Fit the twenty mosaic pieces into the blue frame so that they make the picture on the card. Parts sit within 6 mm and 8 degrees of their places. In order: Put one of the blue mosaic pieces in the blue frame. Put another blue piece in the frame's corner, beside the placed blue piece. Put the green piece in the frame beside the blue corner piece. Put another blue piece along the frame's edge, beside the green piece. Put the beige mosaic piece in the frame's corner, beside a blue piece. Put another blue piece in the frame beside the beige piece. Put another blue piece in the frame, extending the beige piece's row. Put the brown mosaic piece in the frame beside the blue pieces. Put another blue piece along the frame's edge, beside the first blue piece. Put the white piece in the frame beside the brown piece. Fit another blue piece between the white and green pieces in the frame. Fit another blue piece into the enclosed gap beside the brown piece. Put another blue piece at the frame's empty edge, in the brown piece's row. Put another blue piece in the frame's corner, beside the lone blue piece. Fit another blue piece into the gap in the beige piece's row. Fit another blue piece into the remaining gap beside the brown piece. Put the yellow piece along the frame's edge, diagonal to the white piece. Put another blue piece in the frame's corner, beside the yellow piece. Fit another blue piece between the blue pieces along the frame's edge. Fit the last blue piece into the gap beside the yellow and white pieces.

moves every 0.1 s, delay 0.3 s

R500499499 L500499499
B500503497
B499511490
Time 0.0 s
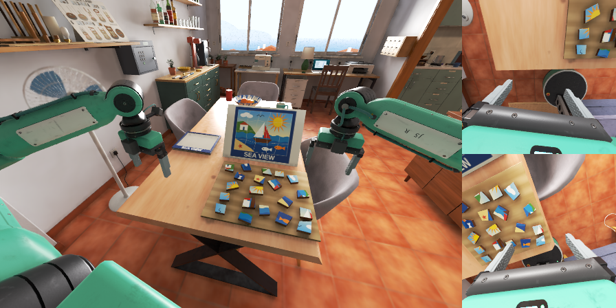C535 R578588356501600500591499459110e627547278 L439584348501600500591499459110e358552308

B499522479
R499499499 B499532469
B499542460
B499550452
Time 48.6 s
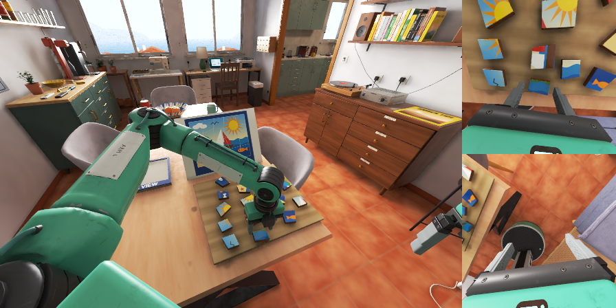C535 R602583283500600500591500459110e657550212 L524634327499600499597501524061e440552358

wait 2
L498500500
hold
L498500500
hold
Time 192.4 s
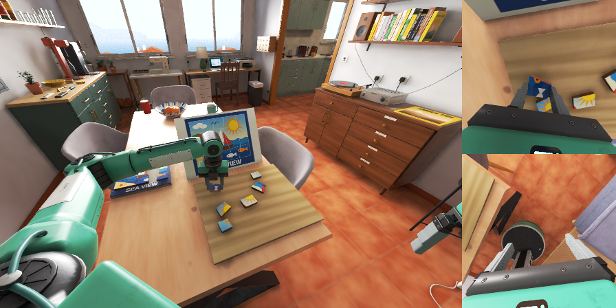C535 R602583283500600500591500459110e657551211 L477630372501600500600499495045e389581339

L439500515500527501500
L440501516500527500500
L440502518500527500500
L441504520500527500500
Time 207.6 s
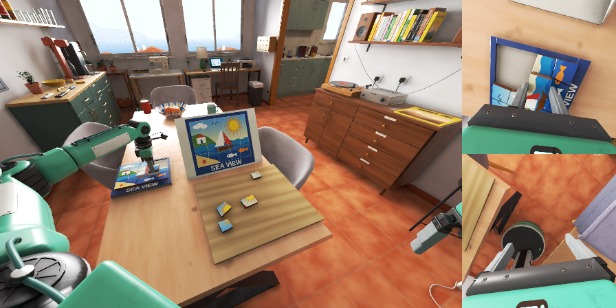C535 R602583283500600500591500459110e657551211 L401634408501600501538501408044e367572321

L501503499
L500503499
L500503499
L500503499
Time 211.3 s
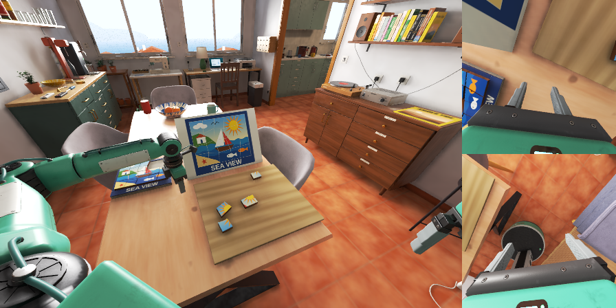C535 R602583284500600500591500459110e657551212 L452631370500600501560501420051e372577326

L558503478500493500500
L548502483500495499500
L537501488500496499500
L521501493500497500500
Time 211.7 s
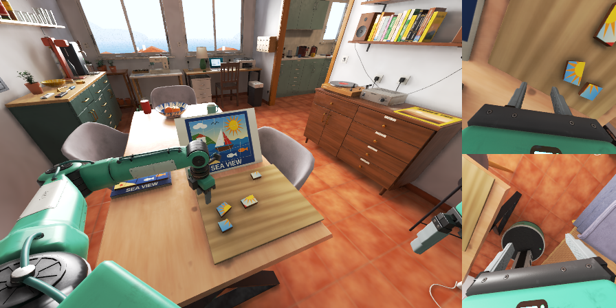C535 R602583283500600500591500459110e657551212 L475633359500600500567500426051e385585336

L510500496
hold
hold
hold
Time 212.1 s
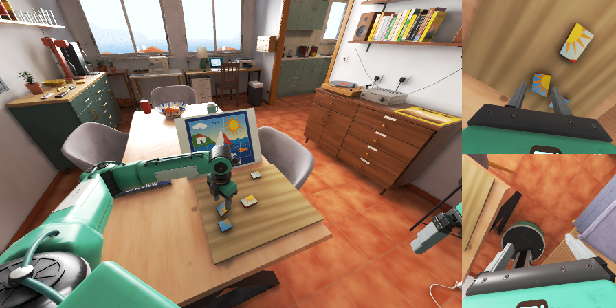C535 R602583283500600500591500459110e657551212 L491634354500600500572500431051e400591343

L500500499
hold
L499500500
hold
L499500500
hold
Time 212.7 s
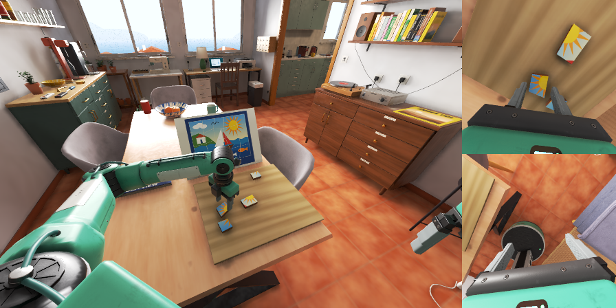C535 R602583283500600500591500459110e657551212 L492634354500600500572500431051e401592343

hold
L499502498499500499500
L499506498
L499510499
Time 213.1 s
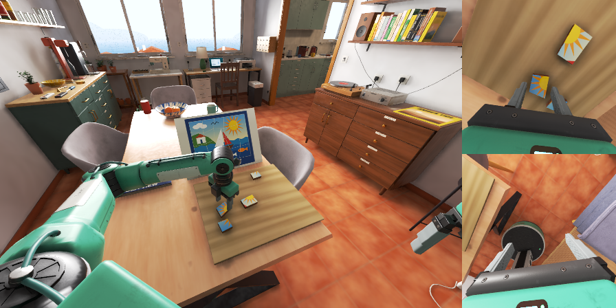C535 R602583283500600500591500459110e657551212 L492634354500600500572500431051e401592343

L500512499e500502499
L500510499
L500507499
L499504499
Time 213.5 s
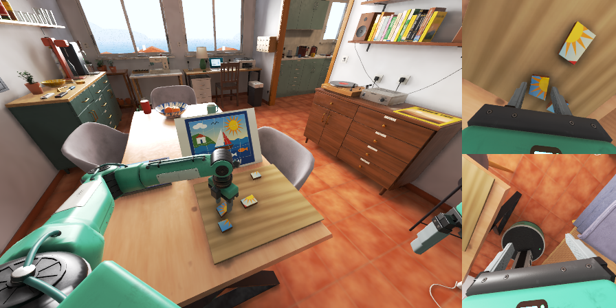C535 R602583283500600500591500459110e657551212 L492638353501600499572499431051e400593342

hold
hold
L500499499500500500475
hold
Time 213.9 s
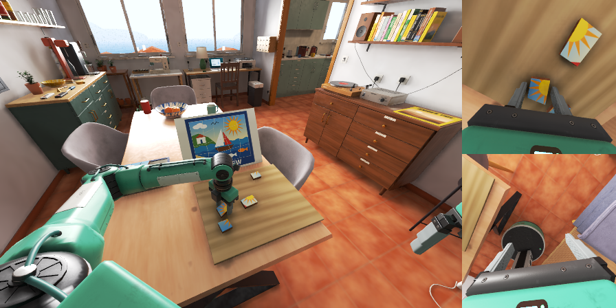C535 R602583283500600500591500459110e657551212 L492641353501600499572499431051e400594342

hold
hold
hold
hold
hold
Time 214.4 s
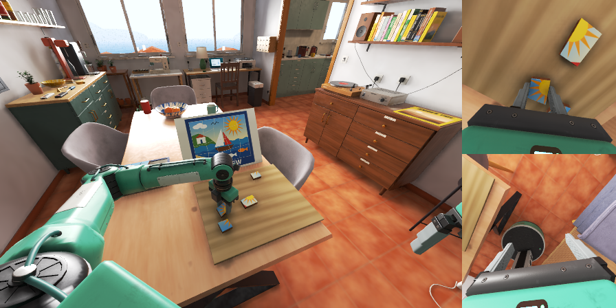C535 R602583283500600500591500459110e657551212 L492641353501600499572499431039e400594342

hold
L499499500
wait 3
L499493499
L499487499
L500481499
L498478499
L490481501
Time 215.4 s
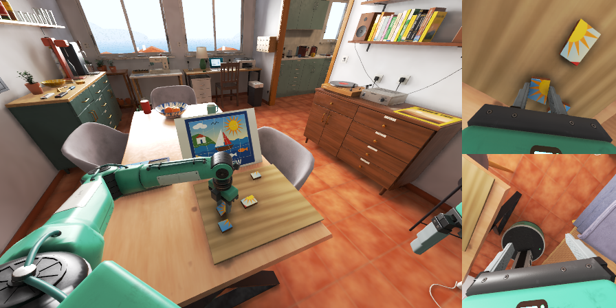C535 R602583283500600500591500459110e657551211 L492639353501600499572499431039e400593342

L480485505500502500500
L463491511500504500500
L449495517500505500500
L441498521500506500500
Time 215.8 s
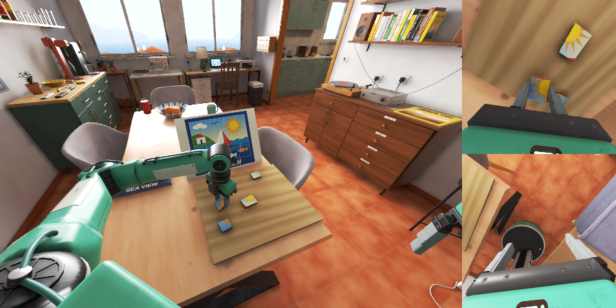C535 R602584283500600500591500459110e657551212 L489631354501600499572499431039e398590343

L439498525501506501500
L439499528501506501500
L442499530500506500500
L443499533500507500500
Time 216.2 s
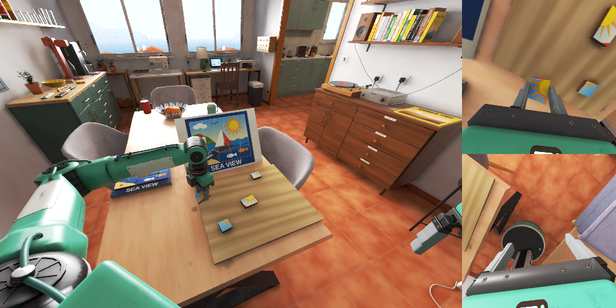C535 R602583283500600500591500459110e657551211 L468630362501600499566499425039e382583334

L444499535500507501500
L446499538501506501500e489488489
L449500540501506500500e494491494
L451501543501506500500
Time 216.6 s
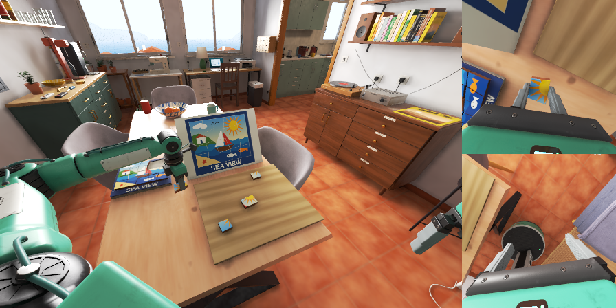C535 R602583283500600500591500459110e657551212 L443630376501600499558499419039e368575322

L453503545501507501500
L456504548501507501500
L459504550501506501500
L462504549501506501500
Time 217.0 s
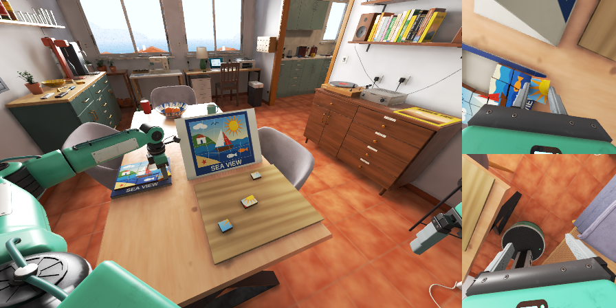C535 R602584284500600500591500459110e657551212 L420631394501600500551500414039e365572319

L466504548501506501500
L474503540501505500500
L483502530501503500500
L491500518501502501500
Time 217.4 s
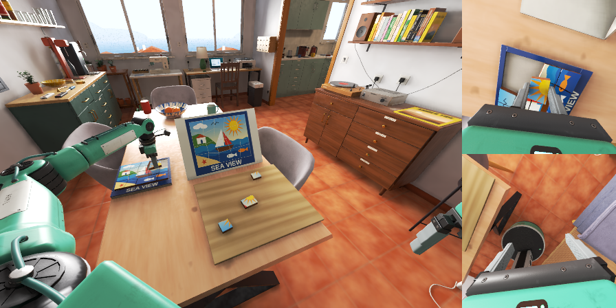C535 R602584283501600500591500459110e657551211 L402633416500600500542500409039e372576326

L497499508
L500498502
hold
hold
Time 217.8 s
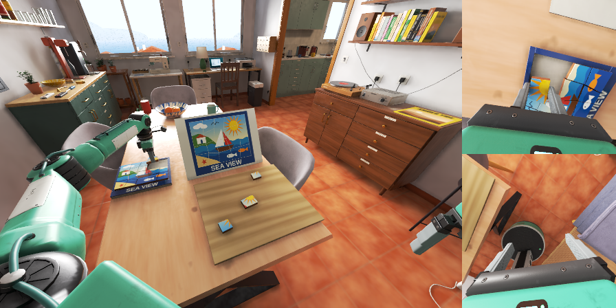C535 R602584283501600500591500459110e657551211 L395634427500600501538501407039e381578334

hold
hold
L502498499
hold
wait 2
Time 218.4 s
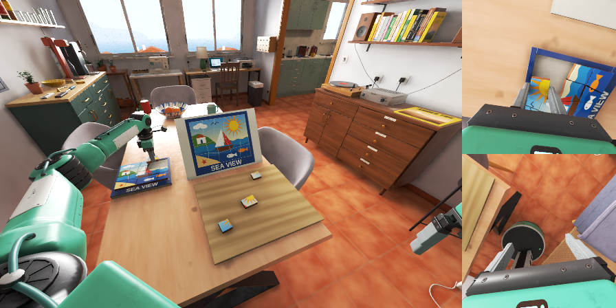C535 R602584283500600500591500459110e657551211 L395634428499600501538501407039e382578335

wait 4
L500500498
L500502498500501500500
L500503499
L500503499
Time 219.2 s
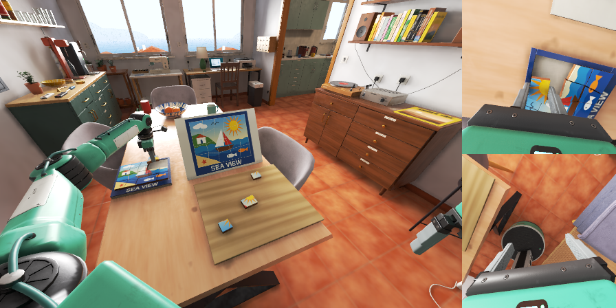C535 R602584283500600500591500459110e657551211 L395634428500600501538501407039e382578335

L500503499
L500503499
L500503499e502498503
L500503499
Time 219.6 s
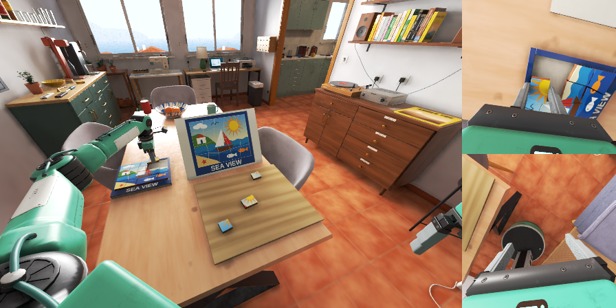C535 R602584283500600500591500459110e657551211 L395636428500600501537501407039e382579335

L500503499
L500503499
L500503499
L499503499
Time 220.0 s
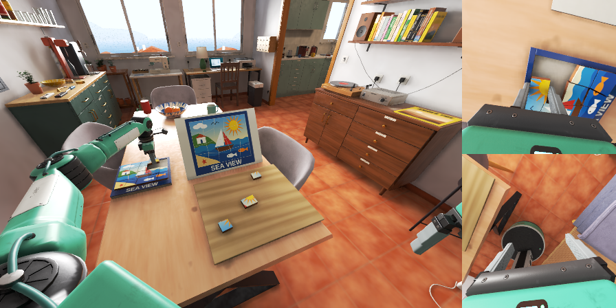C535 R602583283500600500591500459110e657551211 L395638428500600501537501407039e382578335

L500504499
hold
L500498499
hold
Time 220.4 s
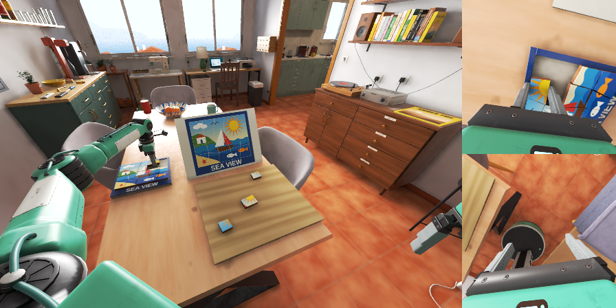C535 R602583283500600500591500459110e657551211 L394640428500600501537501407039e382579335

hold
hold
hold
hold
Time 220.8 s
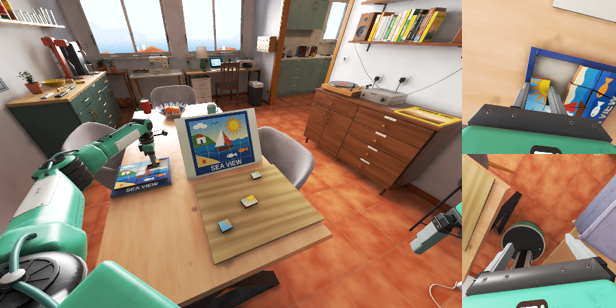C535 R602583283500600500591500459110e657551211 L394640428500600501537501407039e383579335

L501499499500500500510
L501499499500500500508
hold
hold
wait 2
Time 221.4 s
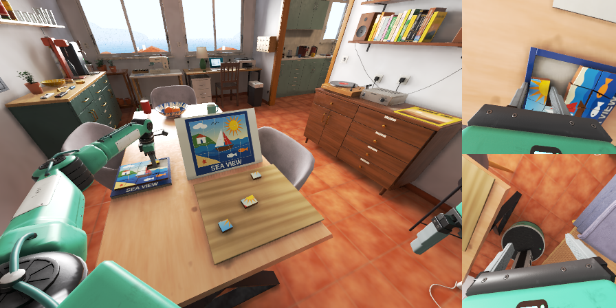C535 R602583283500600500591500459110e657551211 L394640428500600501537501407047e383579335

L500494498
L500489498500500500503
L500483497500501500500
L502481494500503500500
L507482483500511500500
L514486472500519500500
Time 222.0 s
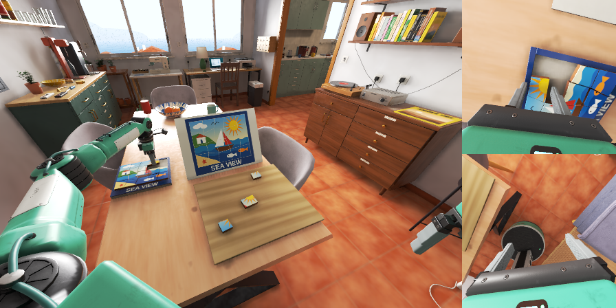C535 R602583283501600500591500459110e657551211 L394637428500600501537501407050e382578335

L518491461500526500500
L523495455500531500500
L526498452500533500500
L528499453499534500500
